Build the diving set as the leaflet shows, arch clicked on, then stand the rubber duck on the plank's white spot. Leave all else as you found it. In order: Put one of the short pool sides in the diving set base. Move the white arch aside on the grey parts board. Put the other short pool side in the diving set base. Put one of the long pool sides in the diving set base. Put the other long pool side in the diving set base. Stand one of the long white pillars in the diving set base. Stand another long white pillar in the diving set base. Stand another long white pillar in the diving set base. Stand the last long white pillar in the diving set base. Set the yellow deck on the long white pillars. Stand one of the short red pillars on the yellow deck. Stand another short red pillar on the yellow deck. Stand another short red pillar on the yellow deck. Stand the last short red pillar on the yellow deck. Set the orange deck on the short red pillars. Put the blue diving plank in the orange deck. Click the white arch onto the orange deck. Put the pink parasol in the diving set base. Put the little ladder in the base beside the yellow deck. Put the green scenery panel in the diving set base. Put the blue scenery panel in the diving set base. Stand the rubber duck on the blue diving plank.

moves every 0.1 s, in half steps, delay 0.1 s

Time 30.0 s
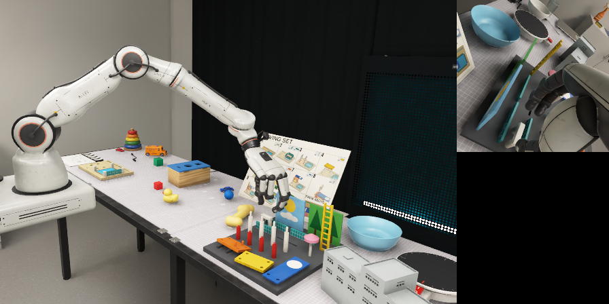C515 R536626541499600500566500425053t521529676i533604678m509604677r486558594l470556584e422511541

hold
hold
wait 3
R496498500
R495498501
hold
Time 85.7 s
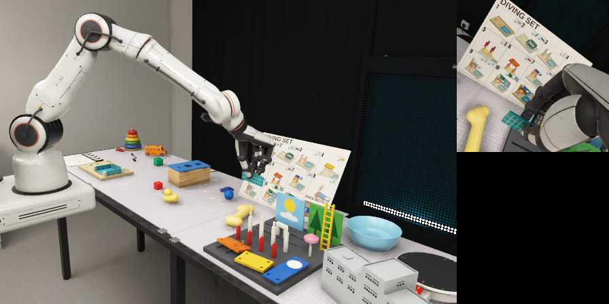C515 R518601550505600507576491564001t522555676i534577678m509578677r486561579l469559572e402490522

R411486568492500514500
R412488566493500512500
R411490563494498510500
R411492563496498511500
R410492565496500511500
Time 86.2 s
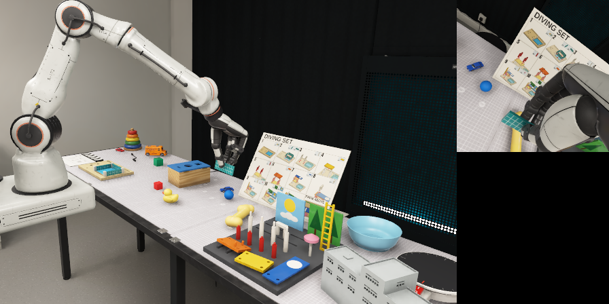C515 R494598568496600500577503564001t522555676i534577678m509578677r486561579l469559572e386482528

R412494566495500509500
R410496565496500507500
R412498562499498506500
R411498563499498506500
R412498562499500506500
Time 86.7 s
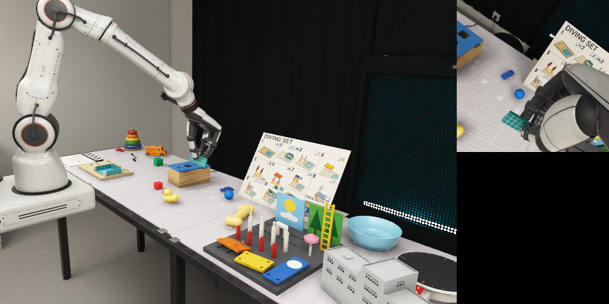C515 R470597585490599496576510564001t522555676i534577678m509578677r486561579l469559572e371477530

R411500563499500506500
R414502563
R411502563500500504500
R412502562
R411504563
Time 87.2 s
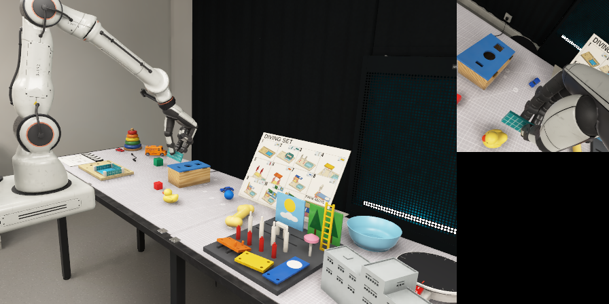C515 R445597603487599495576513564001t522555676i534577678m509578677r486561579l469559572e361476529

R412506562501500503500
R413508560t503515495
R415508561
R412508562502500501500
R409510562504502500500
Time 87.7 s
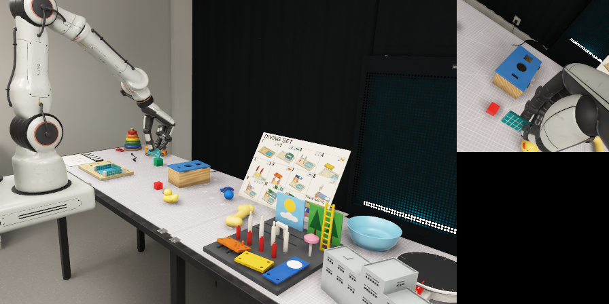C515 R422599620487599494576514564001t522555676i534577678m509578677r486561579l469559572e357475529

R412514562505502499500
R412516562505500499500
R413516560505500499500
R414518558507500497500
R413520560508500495500
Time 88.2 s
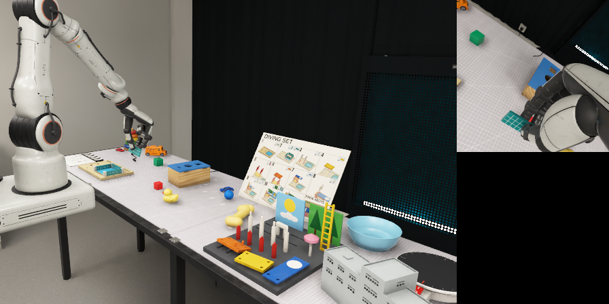C515 R397603638489599497576510564001t522555676i534577678m509578677r486561579l469559572e356476534

R413522560508500495500
R413524560509500493500
R411528559510500492500
R413528555512500491500
R415528556512498491500
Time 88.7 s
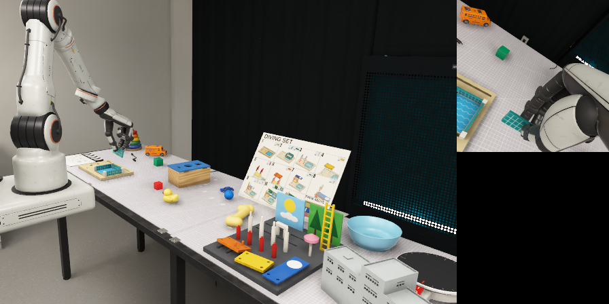C515 R373610655497600503577500564001t522555676i534577678m509578677r486561579l469559572e353479549

R415528556510498492500
R415530556510500492500
R420532552510500492500
R429534544510500492500
R455540529508500495500
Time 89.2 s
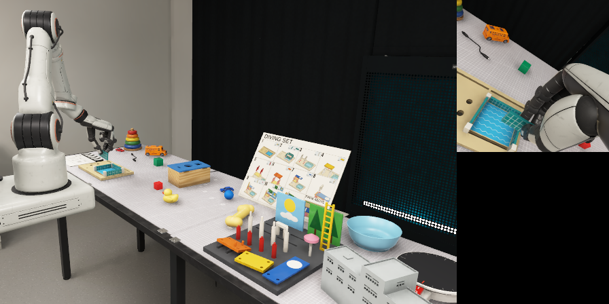C515 R351618671506599511576488564001t522555676i534577678m509578677r486561579l469559572e342487566

R477546514
R495544504
R501536498502498501500
R501518498
hold
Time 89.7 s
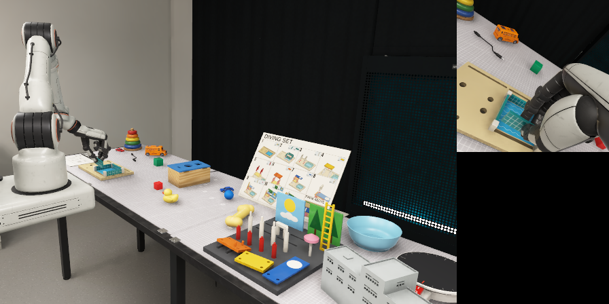C515 R344630676509599514576484564001t522555676i534577678m509578677r486561579l469559572e337495576

hold
hold
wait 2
R502498497
R505498496
hold
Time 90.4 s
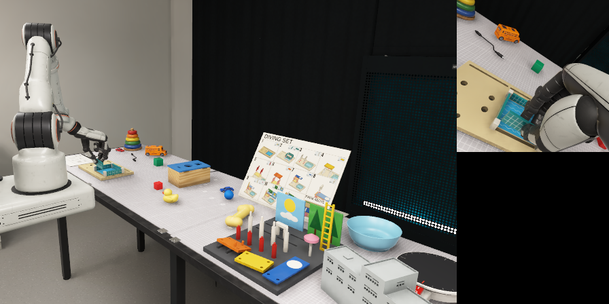C515 R344631676508599515575484564001t522555676i534577678m509578677r486561579l469559572e336495576

hold
hold
R503502499501498498500
R503508499501496498500
R501510498501496498500
R501506498
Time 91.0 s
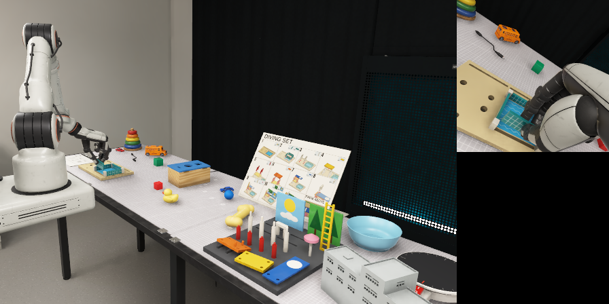C515 R345631676509598515574483565001t522555676i534577678m509578677r486561579l469559572e337495577

R502506497
R502506497
R501508498
R500508500498500499500
R497512501497500498500
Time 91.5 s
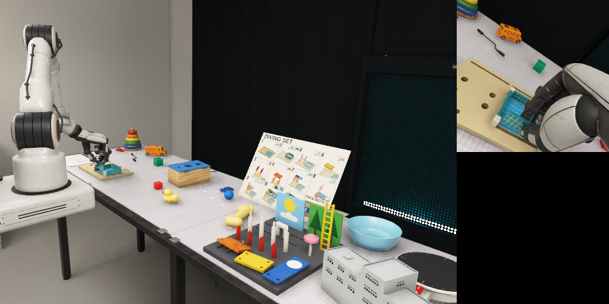C515 R345634676509598515574483565001t522555676i534577678m509578677r486561579l469559572e336496578

R497514501498500496500
R501516498
R501512498500500500500
R500508500
R501506498
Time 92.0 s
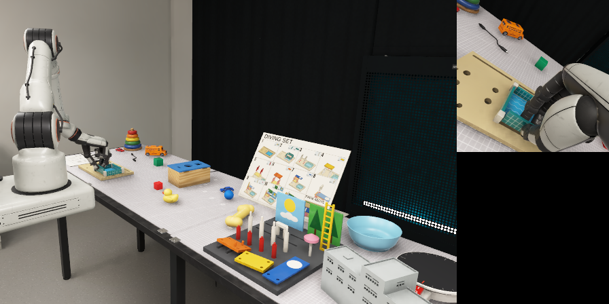C515 R345638676511598513573483566001t522555676i534577678m509578677r486561579l469559572e335499581

R502504497
R502502497
R499504497498500499500
R498506499497500498500
hold
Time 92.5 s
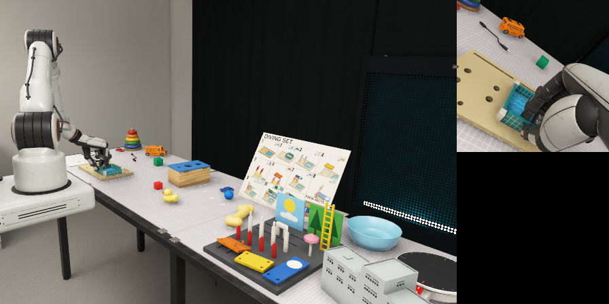C515 R345640676511599513573483566001t522555676i534577678m509578677r486561579l469559572e335500582

hold
hold
R501502498
R500506500499500497500
R500508500
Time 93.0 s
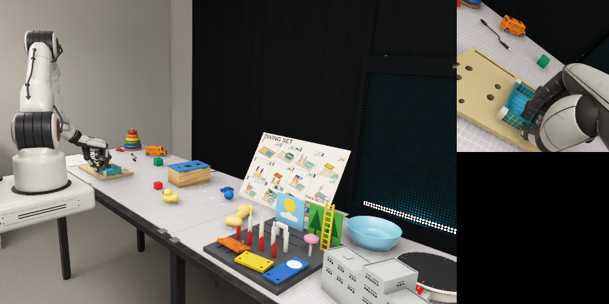C515 R345641676512599512573483566001t522555676i534577678m509578677r486561579l469559572e334501583

R498508499t502511496i499496498m499496498
Rt501504499i500499500m500499500
Rt500499500i500501500m500501500
Rt500499500i500501500m500501500
Rt500498500i500502500m500502500
Rt500498500i500502500m500502500
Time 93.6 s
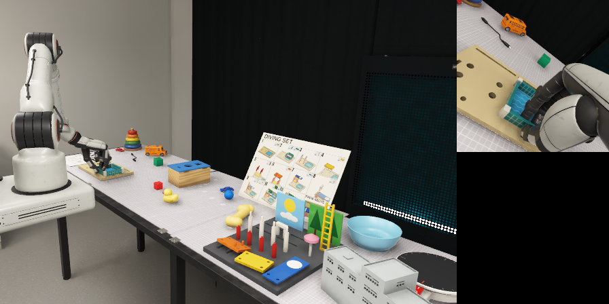C515 R345642676513598511573483566004t522553676i534579678m509579678r486561579l469559572e334502584

Rt500496500i500504500m500504500
Rt500495500i500503500
Rm500502500
Rt501496500
hold
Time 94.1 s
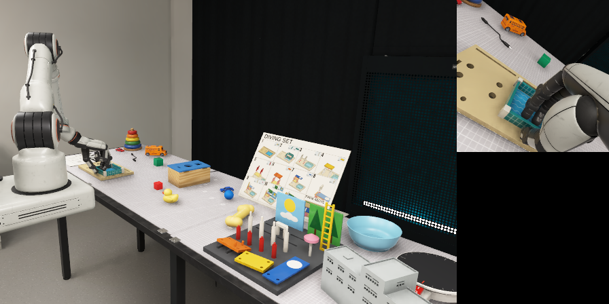C515 R345642676513598511573483566012t522550676i534583678m509584678r486561579l469559572e334502584

hold
Rt500498501
hold
Rt500499501
R501496498r501500500l499500500
R501482498
R502462497t500500501i500501500r500499501l500499501
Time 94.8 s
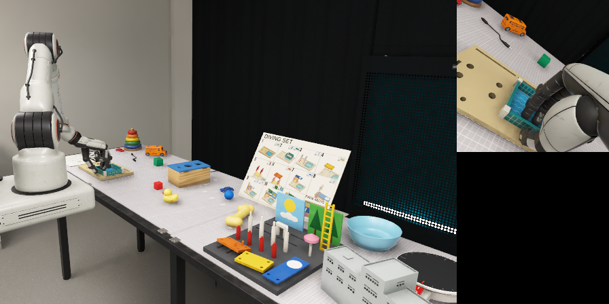C515 R345642676513598511573483566014t522548677i534583678m509584678r486561579l468559572e334502584

R507434492t500501500r499498506l502498504
R516416489497500501500t499499500i500504500m500503500r499498505l502497508
R543418475495500504500t499495499i500507500m500507500r500497509l501499505
R568434461493500508500t499495500m500506500r500500506l500500502
R583448452490500508500r500501505l500500502
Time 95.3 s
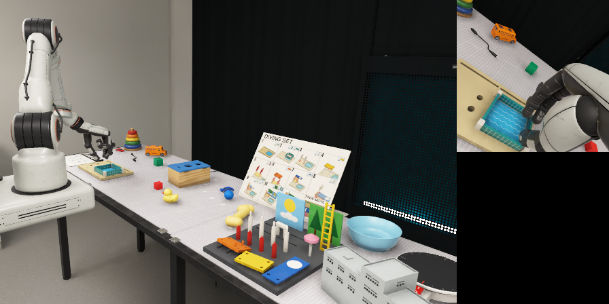C515 R351624672511599510573485567022t521545676i534588678m509588678r486557588l469557579e339492573

R590458447490500508500r500500503
R594462444490502508500r500500503l501500502
R591464445490502508500r500499502l501500502
R591464445490500508500r500499502l500500502
R589468444491500507500l500500502
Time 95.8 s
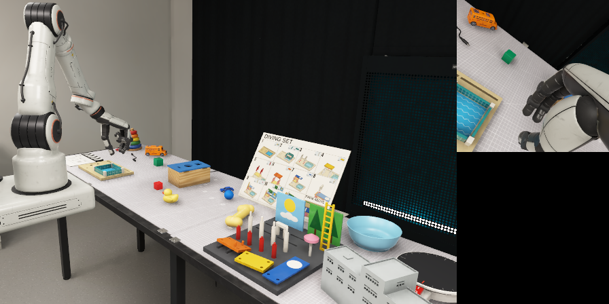C515 R375613658503600502574497567026t521543677i534590678m509590678r486558593l470556582e352481555

R589470441492500505500l500499502
R588474438492500505500
R587476436492500505500l501499501
R590478435494500506500
R588480434495500504500
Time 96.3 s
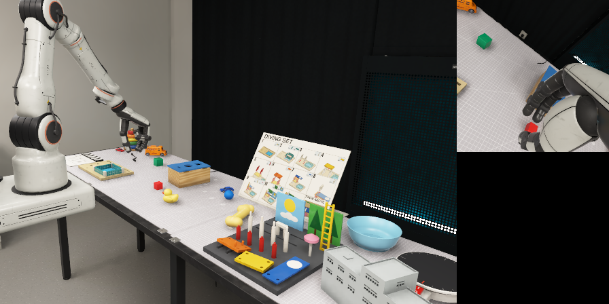C515 R399606641496600496573506568026t521543677i534590678m509590678r486557594l470555584e357477540

R587484433495500501500
R586486430495500501500
R585486432496500502500
R586488430496500502500
R584490429496500502500
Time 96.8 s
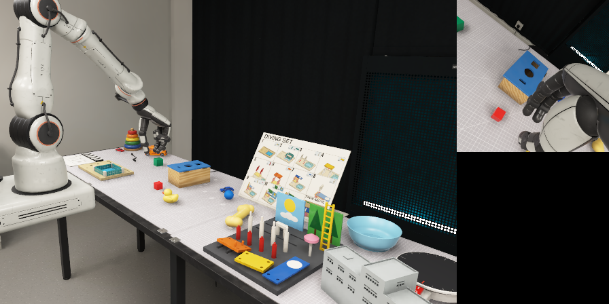C515 R422602623492599493573510567026t521543677i534590678m509590678r486557594l470555584e358476532

R585492428
R584494429496500500500
R583496428496500500500
R583496428
R581498427498500499500
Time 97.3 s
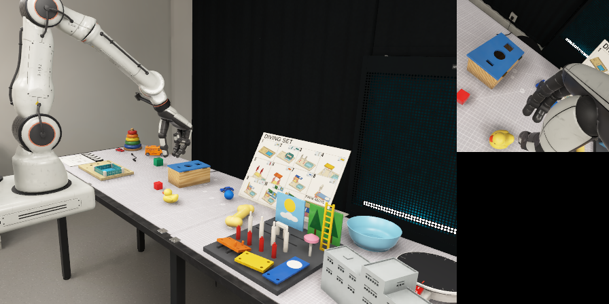C515 R445600603490599491573513567026t521543677i534590678m509590678r486557594l470555584e362476530

R581500427
R582502425498498499500
R579504426
R577506425
R578506423
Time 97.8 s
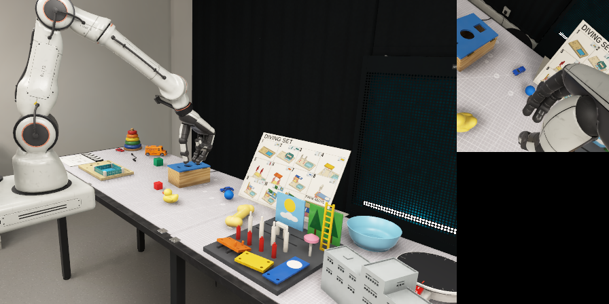C515 R467601583490599491573514567026t521543677i534590678m509590678r486557594l470555584e371477531

R577508422499500497500
R578512421502500497500
R574516423503500495500
R571518421501502494500
R569520420501502494500
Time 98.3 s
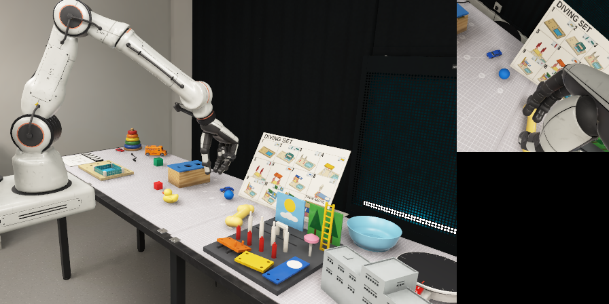C515 R489604562491599492573512567026t521543677i534590678m509590678r486557594l470555584e386482529

R569524420504500493500
R567526419504500493500
R565528418504500493500
R564526420505500491500
R562528423505500491500
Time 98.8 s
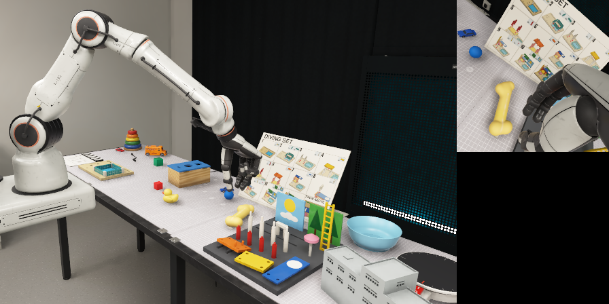C515 R508612540495600496573506568026t521543677i534590678m509590678r486557594l470555584e401489522

R552530436504502493500
R538534453
R519534476
R504530493499500497500
R497516501
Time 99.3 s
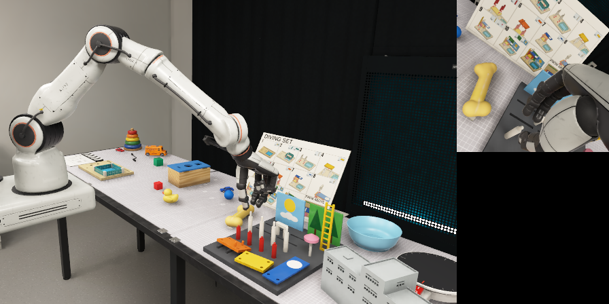C515 R519621527498600499574502568026t521543677i534590678m509590678r486557594l470555584e413499514

hold
hold
hold
R497498501
R496498502
R493498503
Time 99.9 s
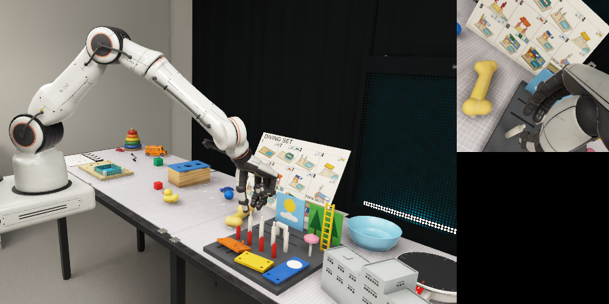C515 R519623527499600499574501568026t521543677i534590678m509590678r486557594l470555584e414500514

hold
hold
hold
R498508499
R497516498501500498500
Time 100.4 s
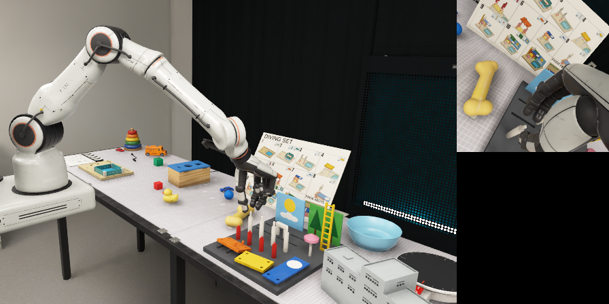C515 R518623527499600499574501568026t521543677i534590678m509590678r486557594l470555584e414500515

R497522498
R497522498
R498524499
R498526499
R497524501
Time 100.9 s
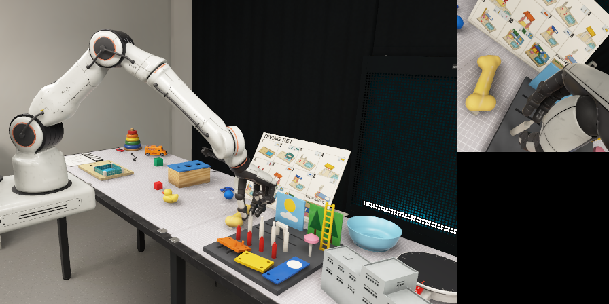C515 R518630527499600499574501568026t521543677i534590678m509590678r486557594l470555584e416502514

R497520501
R497512501
hold
hold
Rt500504500i500497500m500497500
Rt500506500i500494500m500495500
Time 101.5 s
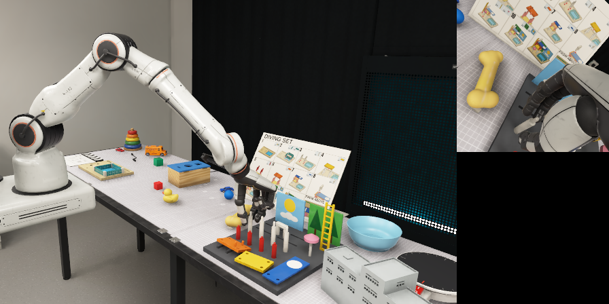C515 R518634527500600499574501568026t521543677i534590678m509590678r486557594l470555584e418504514

Rt500506500m500495500
Rt500505500i500494500m500495500
Rt500505500i500494500m500495500
Rt500505500i500494500m500495500
Rt500505500i499494500m500495500
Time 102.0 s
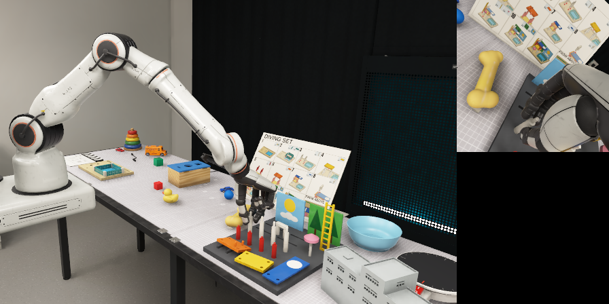C515 R518634527500600499574501568010t521551677i534582678m509583678r486557594l470555584e418504514

Rt500503500i499494500m500495500
Rt500503499i499498499m500499499
Rt501507497i499498498m500499498r500501497l500501497
R497496501t501508497r500500496l501500496
R497486501m500498499r500500496l501501496
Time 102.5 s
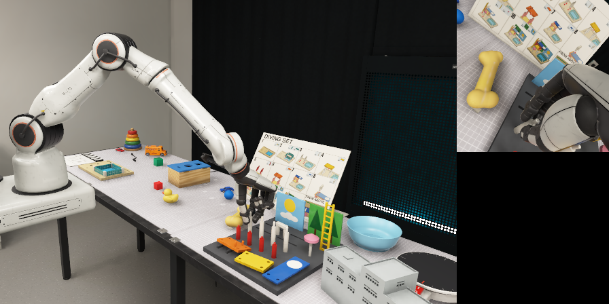C515 R518634527500600499574501568004t521553677i534578678m509580678r486557593l470555584e418504514

R497474501t501505499i500496499r500500496l501501496
R498468499r500500496
R497472501i499496499r500500496l500501497
R497482501r499501496l500501497
hold
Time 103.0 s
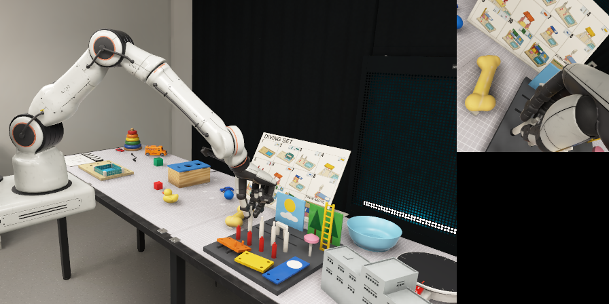C515 R518628527500600499574501568004t521554677i534578678m509580678r486557586l470557578e416502514

hold
R498480499t500505498r500502498
R496458502
R485436514500498500500
R468428530500494500500
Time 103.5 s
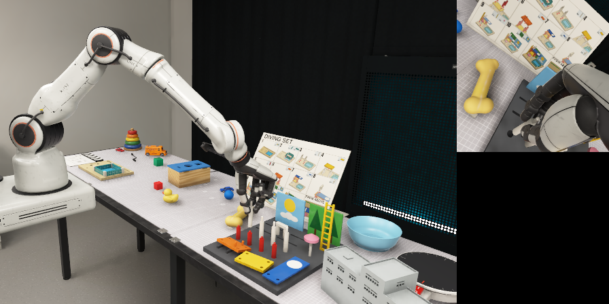C515 R518623527500600499574501568004t521554676i534578678m509580678r486559583l470558575e414500514

R446448552500488500500
R428480569499486502500
R417496581499484502500
R416498582502482501500
R418498579501482503500
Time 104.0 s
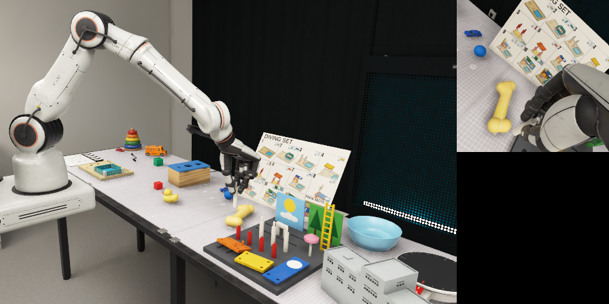C515 R503613542501600499567501575004t521554676i534578678m509580678r486559583l470558575e401489520

R418500579501482503500
R419500580502484501500
R418500579502484501500
R418498579501482503500
R417498581502482504500
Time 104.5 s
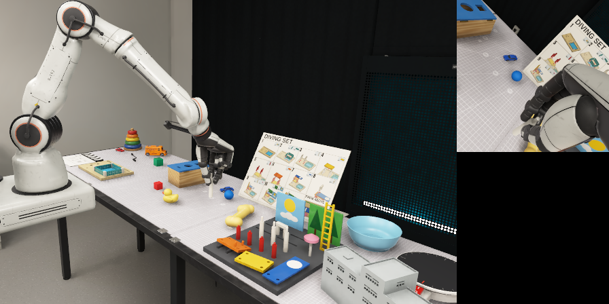C515 R482613563501600499554501584004t521554676i534578678m509580678r486559583l470558575e388483526

R419500580502482504500
R418500579502482501500
R420498576502482501500
R418498579503482502500
R421500578503482502500
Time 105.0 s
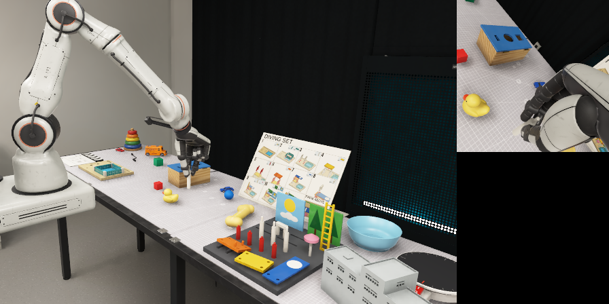C515 R460613585501600498539501592004t521554676i534578678m509580678r486559583l470558575e378479531

R421500578501482503500
R418498579501482503500
R418498579503482502500
R419498577503482502500
R419500577503482502500
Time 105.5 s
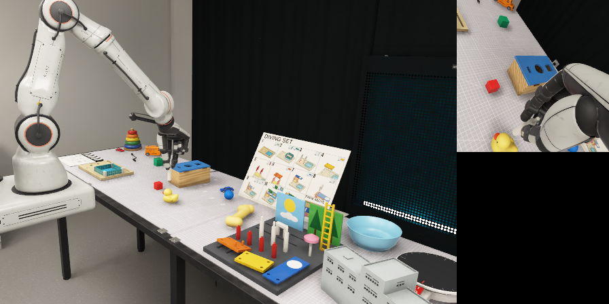C515 R438613607500600498523502597004t521554676i534578678m509580678r486559583l470558575e371478535

R419498580503482502500
R421498578503482502500
R418498579503482502500
R419498577503482502500
R421498578503482502500
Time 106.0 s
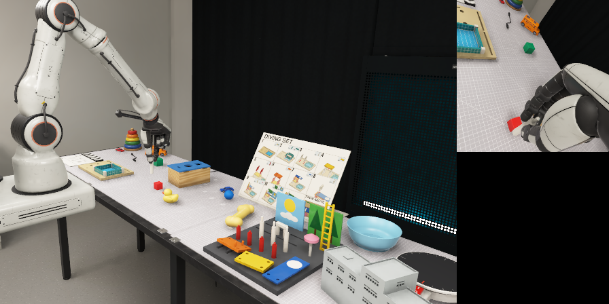C515 R416613629500600499506501600004t521554676i534578678m509580678r486559583l470558575e369478540

R421496578503484502500
R420498576501484503500
R419496577503482502500
R422498577503482502500
R422496577503484502500
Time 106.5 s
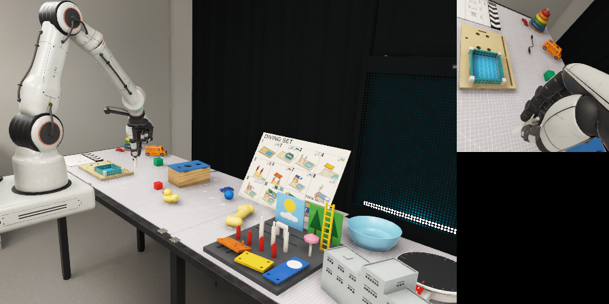C515 R395613650500600498489502599004t521554676i534578678m509580678r486559583l470558575e367481550

R418496579503482502500
R419496577503482502500t501505499m499497499
R422498577503484502500
R421498578503484502500
R423496575502484501500
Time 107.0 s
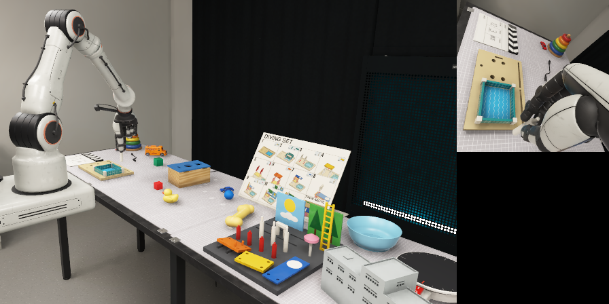C515 R373613672500600499473501596004t521554676i534578678m508580678r486559583l470558575e364486564

R422496577502484504500
R421496578503484502500
R423498575503484502500
R419496577503484502500
R422498577503484502500
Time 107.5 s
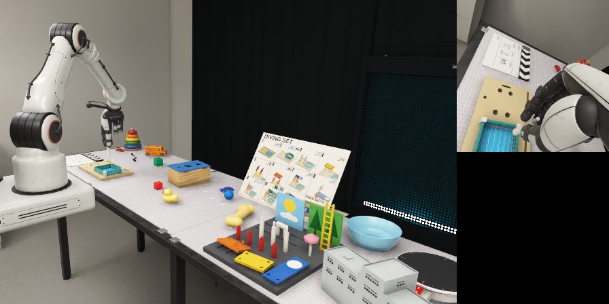C515 R351613694500600498458501591003t521554677i534578678m508580678r486559583l470558575e359495579

R424500576503484502500
R431506568503486502500
R449520551503490502500
R466536533503494502500
R483548518
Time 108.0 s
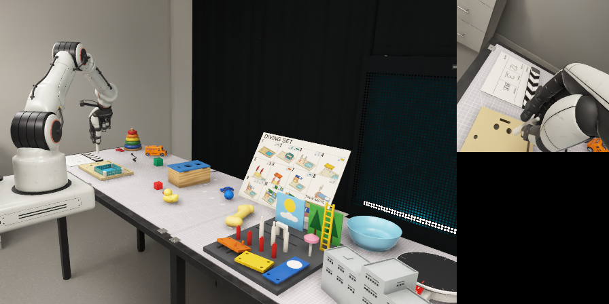C515 R332616713500600498446502584003t521554677i534578678m508580678r486559583l470558575e353510594

R494552506
R500548500503500502500
R503536499
R501520498
hold
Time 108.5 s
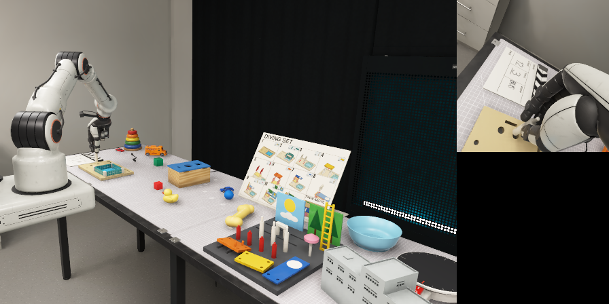C515 R329629716499600499445500583003t521554677i534578678m508580678r486559583l470558575e353518599

hold
hold
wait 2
R502498497
R503496495
R503496495
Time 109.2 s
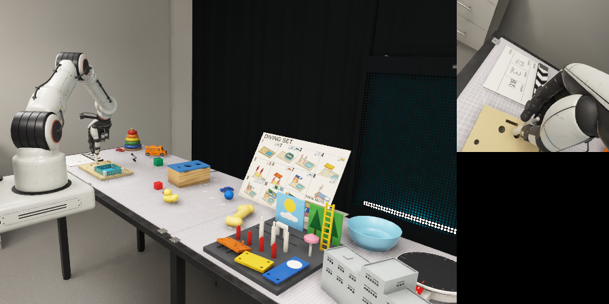C515 R330630716499600499445500583003t521554677i534578678m508580678r486559583l470558575e353518599

hold
hold
R505500499503502499500
R509502501504502500500t500504499
R504502500504502500500
